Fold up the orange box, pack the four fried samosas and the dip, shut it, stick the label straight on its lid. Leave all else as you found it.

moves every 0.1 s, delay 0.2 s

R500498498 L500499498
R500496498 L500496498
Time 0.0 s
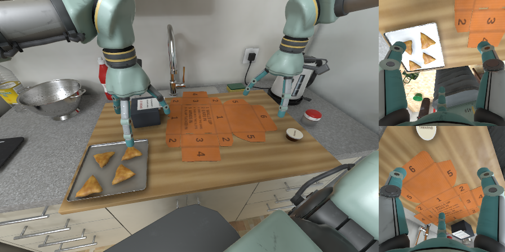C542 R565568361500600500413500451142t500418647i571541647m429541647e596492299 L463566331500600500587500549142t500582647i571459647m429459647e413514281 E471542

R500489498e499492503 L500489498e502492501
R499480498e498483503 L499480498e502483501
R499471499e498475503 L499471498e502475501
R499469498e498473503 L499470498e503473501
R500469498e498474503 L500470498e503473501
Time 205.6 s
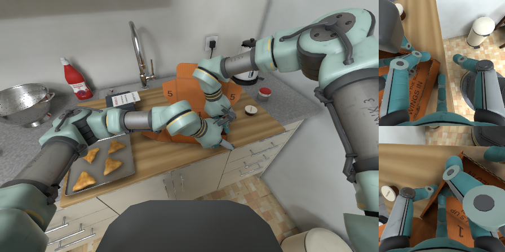C547 R531614358534594497406534509003t500484643i505504640m495504640e561526322 L528609335564573526555481419053t500534647i534485646m471483647e422577321 E500547

L498513499
Li478492497
Li477492497
Li476492497
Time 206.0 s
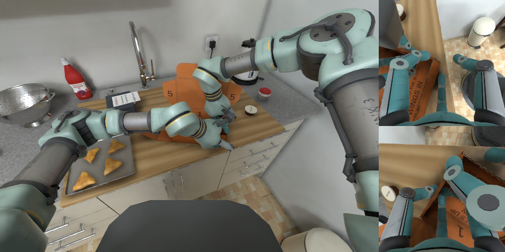C547 R531614359534594497406534509003t500484643i505504640m495504640e561526322 L528610335564572527555481418054t500534647i535486647m471483647e422578321 E500547

Li475491496
L498513500
L498516500i474491496
L498519500i473491496
L497522499
L497524499i471490495
Li470490495
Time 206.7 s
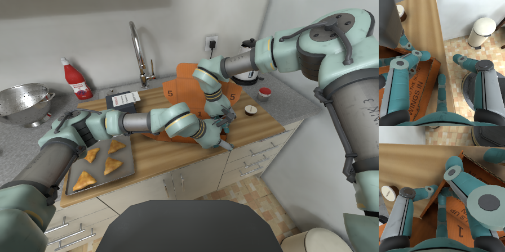C547 R531614359534594497406534510003t500484643i505504640m495504640e561526323 L528610336565571527555482418053t500534647i535486646m471483647e421579321 E500547

Li468489495
R503507498499500500500 Li466488494
Li464488494
Li463487493
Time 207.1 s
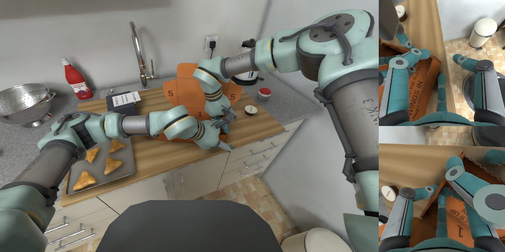C547 R532614359534594497406534510003t500484643i505504640m495504640e561526323 L528611336566570529554482418055t500534647i538488646m471483647e421580320 E500547

R502507498t500518491i483490487m517490487 Li462487493
R501506499t500513494i488492492m512492492 Li461486492
R500505499t500510496i491494495m509494495 Li459486491
Rt500508497i494496497m506496497 Li458486491
Rt500507497i496497498m504497498 Li458486490
Rt500507498i497498499m503498499 Li457486490
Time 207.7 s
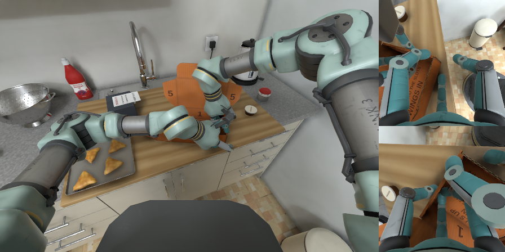C547 R531614359534594497407534510003t500483644i505503641m494503641e561526323 L528611336566570529554483418055t500534647i538488646m471483647e420580320 E500547

Rt500506498i498499499m502499499 Li457486490
Rt500507498i497498499m503499499 Li456487490
Li456487489
Ri497498499
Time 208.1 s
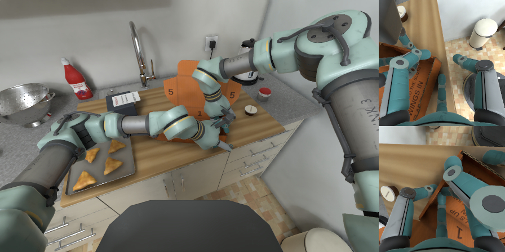C547 R531615359534594497407535510005t500483645i506503641m493503642e560526323 L528611336566570529555483418054t500534647i537488646m471483647e420580320 E500547

Rm503498499 L499522498i456488489
L498525498492499507500i455488488
Rt500506498 L497528498491499508500
Ri497498499 L497530498491498509500i454488488
L497531497490499509500i452486488
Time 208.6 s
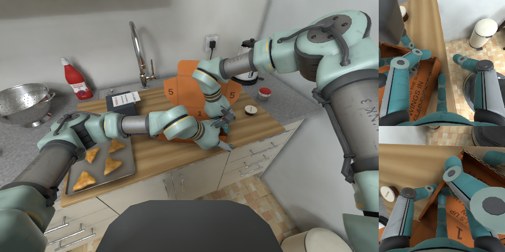C547 R531615359534594497407535509005t500483645i506504642m493504642e560526323 L528611336566570529555483418054t500534647i537489646m471483647e420580320 E500547

L497529496491499509500i449483487
L498526496i445481487
L498524495i442479487
Li442480486
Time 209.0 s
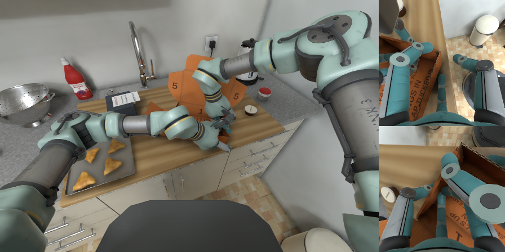C547 R532615358534594497407535510006t500481646i506503642m493503642e560526323 L527613337563572528556483419059t500534647i547500645m471483647e420580320 E500547

Li441480485
hold
Rm503499499 L499521495492500506500i441481484
L500517495493500505500
L501513495494500503500i441481483
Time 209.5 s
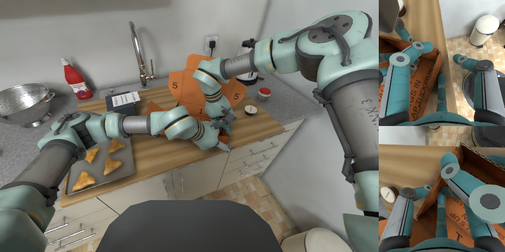C547 R532615358534594497407534510006t500481646i506503642m493503642e561526323 L527613337563572529556483419059t500534647i546500645m471483647e420580320 E500547

L502508494495500503500
L502503493i443482482
Rt500508496m504498498 L502499493
R501500499500500504500t500507497i496497498 L502495493
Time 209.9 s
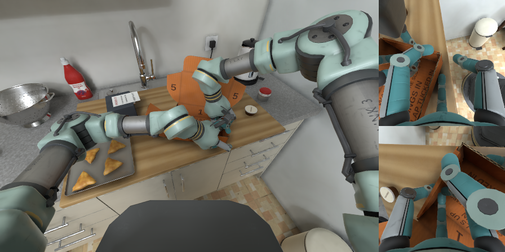C547 R531615358534594496407534509006t500482646i506503643m493504643e560526322 L527612336565570528556481419055t500534647i540497645m471483647e420580319 E500547

R501499499501500508500 L501491494i455493482
R502498500501500511500 L499492494495498510500i461494482
R502497501502500511500 L498495495495497515500i469497484
R502497501502500509500 L498497496495497520500i479498489
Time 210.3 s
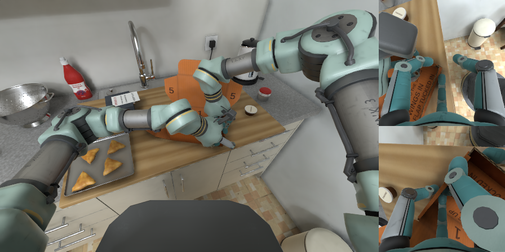C547 R530615357530595496405530509005t500485645i507506644m494505643e562526321 L529607335564572527555481419045t500534647i518482644m471483647e422575321 E500547

R502497501501499507500i495492496 L499498497496497521500i490498495
Ri496494497 L501496498497497522500i505498504
L501496497498497521500i510498506
R500498499501500501500t500505498 L500497497499498514500i515498507
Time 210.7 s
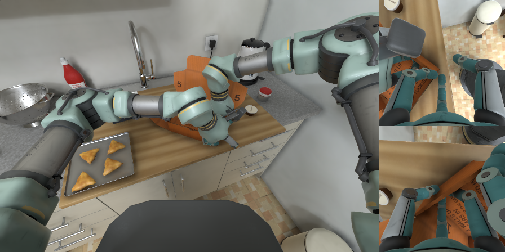C547 R531614357519598498402519510005t500486645i506507644m494504643e570527320 L528606334547585525561490421043t500534647i496479634m471483647e431562325 E500547

Li523502508
L498499499500499502500i524505507
Li524503506
Ri495495497m504497498 L499499499i518501504
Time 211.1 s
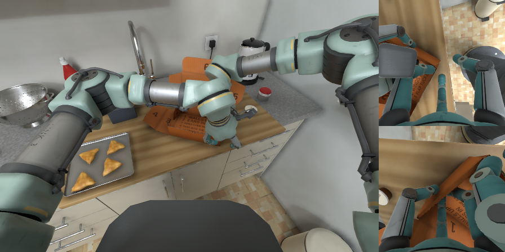C547 R531614358517598499402517510004t500485645i506506644m494504643e571527319 L528605333529592524564500423043t500534647i508479641m471483647e441552326 E500547

Li508501501
Li501501500
R500499498t500506498 Li497501499
L499498497
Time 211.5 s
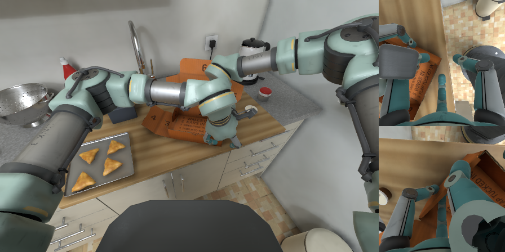C547 R531614357517599499402517510004t500485645i506505644m494504643e572526319 L528605333528593525564501423053t500534647i532482647m471483647e442552326 E500547

hold
R499498498m505497498 L499499498
Rt500506497i494495496
hold
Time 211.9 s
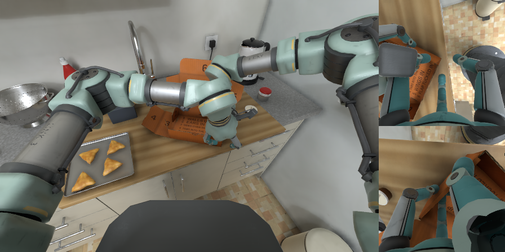C547 R531614357517599499402517510004t500486645i506505644m494504643e572527319 L528605333528593525564501423051t500534647i530483646m471483647e441551326 E500547

Rt500507497
L497499499501502501500
L492498498504505504500
L489498498505506506500
L490499497505505506500
L494501498503503504500
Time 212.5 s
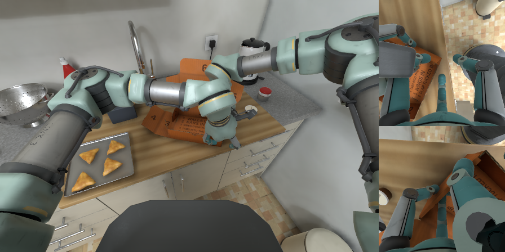C547 R531614357517599499402517510004t500486645i506506644m494504643e572526319 L527605333527593525562503422051t500534647i530483646m471483647e441551326 E500547

L497503498e500504500
L498504498e500508500
L498505498
L498505497
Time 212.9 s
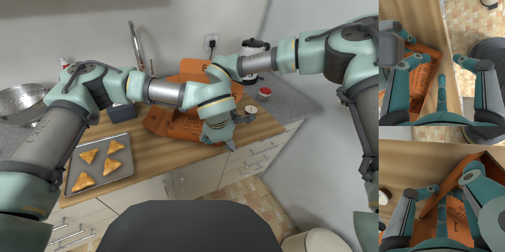C547 R531614357517599499402517510004t500486645i506506644m494504644e572526319 L524605333524593528558510419051t500534647i530483646m471483647e441548326 E500547

L497507497
Rm505496497 L497510497
L497512497i497500501
L497512497
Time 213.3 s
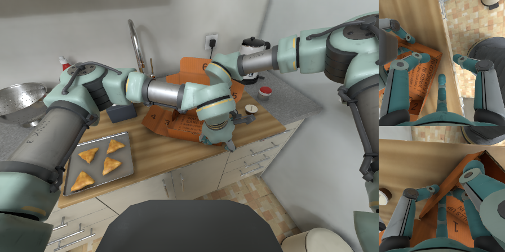C547 R531613357517599499402517510004t500486645i506506644m494504644e572526319 L524606333524593529558511419052t500534647i531483646m471483647e441549326 E500547

L497511498i494501502
Li493502502
Li492503502
Li491503501
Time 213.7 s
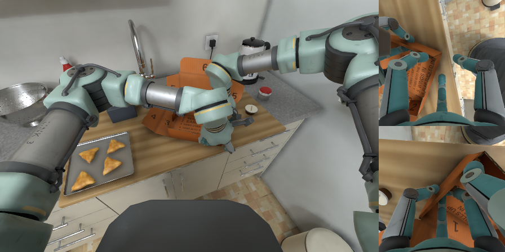C547 R531613358517599499402517510004t500486645i506506644m494504644e572526320 L524607332525592531558511419054t500534647i534481646m471483647e440550326 E500547

L499510499496500502500i490503501
hold
Li489503500
Rt500514493i486490490m514492490 L498512498i489503500
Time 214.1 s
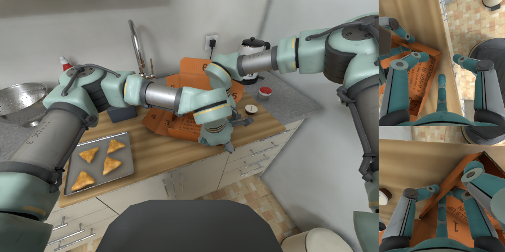C547 R531613358517599499402517510004t500486645i506506644m494504644e572526320 L524607333526591531558511419053t500534647i533482647m471483647e440550326 E500547

Rt500522487i477484480m523486481 L498514498i488503500
Rt500524485i474483477m526485477 L498515498i488504500
R500498499t500524485m526484477 Li487504500
Ri475483477
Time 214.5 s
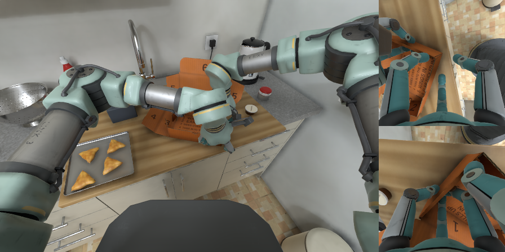C547 R531613358517599499402517510002t500487645i505505644m494504644e572526320 L524607333526591532558511419053t500534647i533482647m471483647e440550326 E500547

Li486504500
Li485505500
hold
Li484505499
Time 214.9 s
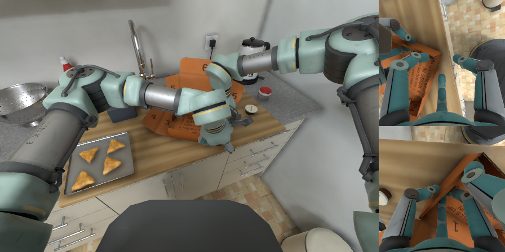C547 R531613358517599499402517509002t500487645i504505643m494504644e572526320 L524607333527591532558512419053t500534647i533482647m471483647e439550326 E500547

hold
L498511498t500502500i486504499m498499500
L499506499
L500499500
L502493500m499499500
